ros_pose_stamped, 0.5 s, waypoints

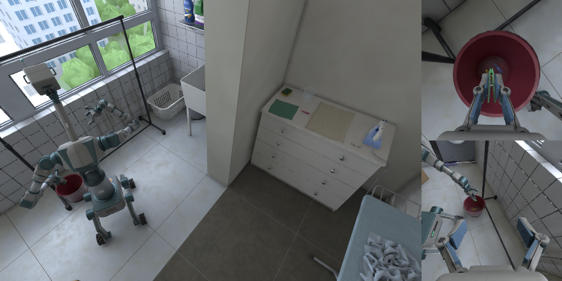R 517 -77 807, 9 81 -57, 98 3 19, 96. L 398 367 277, 40 -9 -91, -24 -97 -1, 12. Base. Camera -1253 -398 2117, 59 -31 -75, -46 -89 0
right_pose: {position: {x: 0.5165, y: -0.0773, z: 0.8065}, orientation: {x: -0.584, y: -0.668, z: -0.377, w: 0.266}}
right_gripper: {position: 0.0960}
left_pose: {position: {x: 0.3981, y: 0.3670, z: 0.2773}, orientation: {x: 0.971, y: -0.117, z: 0.208, w: 0.022}}
left_gripper: {position: 0.0122}
base: {forward: 0.0000, left: 0.0000, turn_left: 0.000}

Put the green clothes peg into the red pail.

right_pose: {position: {x: 0.5166, y: -0.0776, z: 0.8064}, orientation: {x: -0.584, y: -0.668, z: -0.377, w: 0.266}}
left_pose: {position: {x: 0.4428, y: 0.3605, z: 0.1064}, orientation: {x: 0.976, y: 0.019, z: 0.217, w: -0.002}}
left_gripper: {position: 0.0000}
base: {forward: 0.0001, left: -0.0001, turn_left: 0.000}
